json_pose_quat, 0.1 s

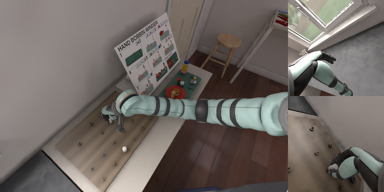R 508 -448 37, 0 0 -100, 88 -48 0, 9, tips 13 28 104, 20 50 105, 5 50 105. L 538 159 318, 0 0 -100, -100 0 0, 81, tips 13 10 103, 18 -89 104, 3 -90 105. Base. Camera 402 -136 612, -7 -60 -79, -100 8 3
{"right": {"position": [0.508, -0.448, 0.037], "rotation": [0.001, 0.859, 0.511, -0.001], "gripper": 0.009, "thumb": [0.013, 0.028, 0.104], "index": [0.020, 0.050, 0.105], "middle": [0.005, 0.050, 0.105]}, "left": {"position": [0.538, 0.159, 0.318], "rotation": [0.000, 0.707, -0.707, -0.002], "gripper": 0.081, "thumb": [0.013, 0.010, 0.103], "index": [0.018, -0.089, 0.104], "middle": [0.003, -0.090, 0.105]}, "base": [0.000, 0.000, 0.000]}

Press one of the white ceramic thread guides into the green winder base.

{"right": {"position": [0.507, -0.447, 0.049], "gripper": 0.000, "thumb": [0.014, 0.037, 0.101], "index": [0.019, 0.044, 0.103], "middle": [0.005, 0.045, 0.103]}, "left": {"position": [0.537, 0.159, 0.318]}}
